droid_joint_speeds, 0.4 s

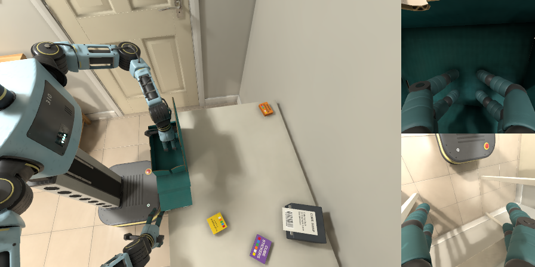R joints 62 84 -109 110 95 -33 -64, 324 -309 756, 8 39 -92, 18 90 40, 112, tips 19 -66 131, 19 66 131, -19 66 131, -19 -66 131. L joints 63 29 -90 100 67 -73 -15, 412 32 820, 2 -16 -99, -4 99 -16, 25, tips 19 20 130, 19 -22 131, -19 -22 131, -19 19 130. Torso joints 716. Base. Camera 546 -388 1659, 1 48 -88, 99 -13 -6

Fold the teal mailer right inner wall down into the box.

[0.00, -0.01, 0.00, 0.00, 0.00, 0.00, 0.01, 0.00, 0.000, 0.000, 0.000, 0.000, 0.000, 0.000, 0.000, 0.000, 0.000, 0.000, 0.000, 0.000, 0.00, 0.00, 0.00, 0.00, 0.00, 0.00, 0.00, 0.73, 0.000, 0.002, 0.002, 0.000, 0.000, 0.000, 0.000, 0.000, 0.000, 0.000, 0.005, 0.003, 0.000, 0.000, 0.000, 0.000]
